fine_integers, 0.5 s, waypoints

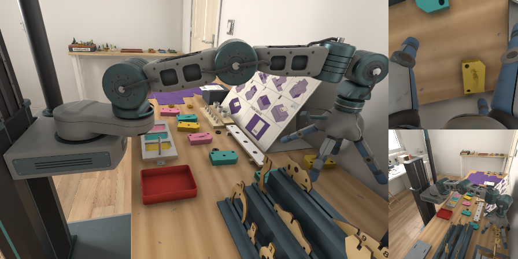R 725 -245 844, 0 0 -100, 86 51 0, 160, tips 0 -93 158, 124 0 138, 0 94 158, -124 0 138. Base. Camera 233 -639 1186, 23 86 -46, 97 -23 5
72533,-24510,84364,-15463,-27309,-26,16040,0,-9331,15763,12420,0,13795,0,9368,15753,-12424,0,13792,0,0,0

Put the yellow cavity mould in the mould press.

72487,-24704,83164,-15453,-27312,-24,16040,0,-9389,15752,12362,0,13847,0,9333,15712,-12363,0,13846,26,0,9
